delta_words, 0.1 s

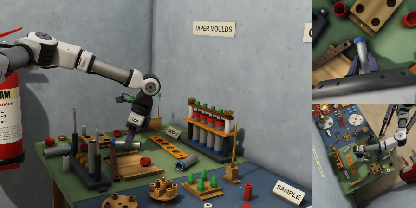R -86 408 1136, -32 94 4, 14 0 99, 25. Base. Camera 1237, 1 23 97, 100 -3 0

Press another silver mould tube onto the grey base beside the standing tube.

R left 4 up 35 near 8 tipnear 1 cw 1 tipright 8 close 25
